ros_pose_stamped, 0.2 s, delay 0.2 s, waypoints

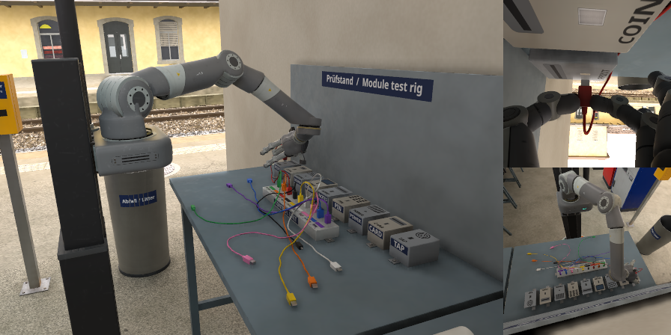R 733 380 96, 1 79 -61, -100 2 1, 11, tips 0 -21 156, 30 91 178, 0 13 160, -30 91 177. Base. Camera -35 -1163 554, 35 89 -28, 93 -38 -3
pose: {position: {x: 0.7333, y: 0.3796, z: 0.0965}, orientation: {x: -0.627, y: 0.642, z: 0.313, w: 0.311}}
gripper: {position: 0.0114}
thumb: {thumb_x: 0.0000, thumb_y: -0.0212, thumb_z: 0.1565}
index: {index_x: 0.0303, index_y: 0.0911, index_z: 0.1776}
middle: {middle_x: 0.0000, middle_y: 0.0135, middle_z: 0.1599}
ring: {ring_x: -0.0303, ring_y: 0.0908, ring_z: 0.1775}
base: {forward: 0.0000, left: 0.0000, turn_left: 0.000}

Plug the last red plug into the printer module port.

pose: {position: {x: 0.7337, y: 0.3809, z: 0.0925}, orientation: {x: -0.631, y: 0.642, z: 0.310, w: 0.306}}
gripper: {position: 0.0000}
thumb: {thumb_x: 0.0000, thumb_y: -0.0129, thumb_z: 0.1523}
index: {index_x: 0.0303, index_y: 0.0930, index_z: 0.1766}
middle: {middle_x: 0.0000, middle_y: -0.0025, middle_z: 0.1508}
ring: {ring_x: -0.0303, ring_y: 0.0930, ring_z: 0.1765}
